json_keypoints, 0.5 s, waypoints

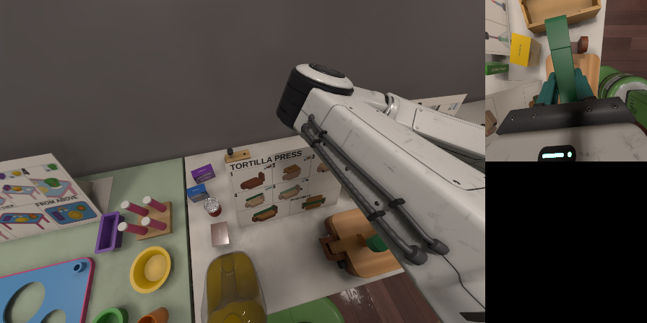R 461 -297 232, -1 -33 -94, -99 -14 6, 34. Base. Camera 506 178 681, 47 -12 -87, -25 -97 0
{"arm": {"points": [462.0, -256.5, 344.7, 487.8, -292.8, 230.1, 434.7, -300.6, 233.2]}, "base": [0.0, 0.0, 0.000]}

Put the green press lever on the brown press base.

{"arm": {"points": [437.5, -246.1, 274.6, 446.9, -290.9, 163.3, 426.9, -290.4, 163.2]}, "base": [0.2, 0.2, 0.000]}
